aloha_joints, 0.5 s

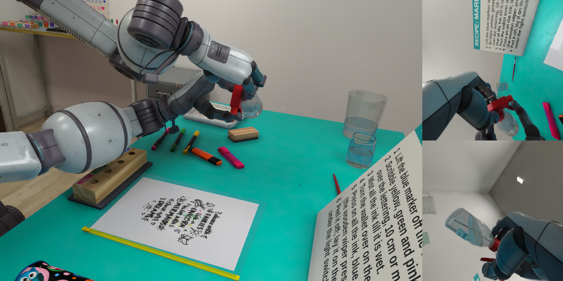R joints 67 1 -80 79 -80 -64 69, 766 289 203, 99 -12 -6, 11 54 83, 64, tips 22 16 153, 34 100 154, 9 100 154. L joints 70 29 -48 107 -11 -109 8, 767 261 237, 2 80 -60, -100 3 0, 16, tips 21 -40 153, 34 -76 154, 9 -76 154. Torso joints 467. Base. Camera 961 -459 450, -30 85 -43, 93 35 4
[1.213, 0.513, -0.831, 1.860, -0.195, -1.907, 0.140, 0.13, 0.021, -0.040, 0.153, 0.034, -0.076, 0.154, 0.009, -0.076, 0.154, 1.171, 0.016, -1.399, 1.381, -1.389, -1.126, 1.200, 0.54, 0.022, 0.016, 0.153, 0.034, 0.100, 0.154, 0.009, 0.100, 0.154, 0.467, 0.000, 0.000, 0.000]

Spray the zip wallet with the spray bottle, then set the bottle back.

[1.215, 0.513, -0.835, 1.860, -0.199, -1.910, 0.138, 0.00, 0.024, -0.073, 0.140, 0.031, -0.060, 0.148, 0.008, -0.059, 0.145, 1.171, 0.016, -1.399, 1.382, -1.389, -1.126, 1.200, 0.43, 0.022, 0.017, 0.153, 0.034, 0.092, 0.155, 0.009, 0.088, 0.154, 0.467, 0.000, 0.000, 0.000]
